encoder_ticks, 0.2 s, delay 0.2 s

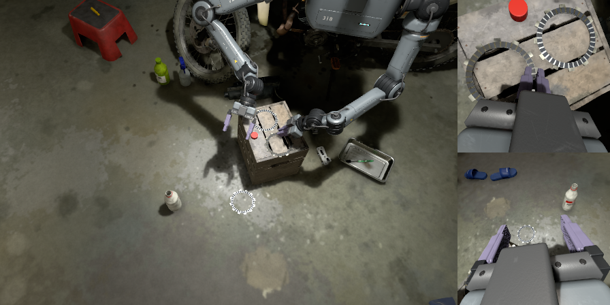R joints 16 67 -71 120 38 -52 60, 455 -332 440, 80 -14 -58, -17 -98 0, 94. L joints 16 5 -48 81 -56 -41 12, 338 -140 321, -3 -59 -81, -100 5 0, 10. Torso joints 24. Base. Camera 1122 -207 1613, -43 -10 -90, -23 97 0
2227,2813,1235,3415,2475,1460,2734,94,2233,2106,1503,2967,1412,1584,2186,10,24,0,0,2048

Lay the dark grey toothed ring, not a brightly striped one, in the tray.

2226,2811,1234,3416,2479,1459,2730,94,2211,2134,1532,3070,1354,1544,2274,0,24,0,0,2048
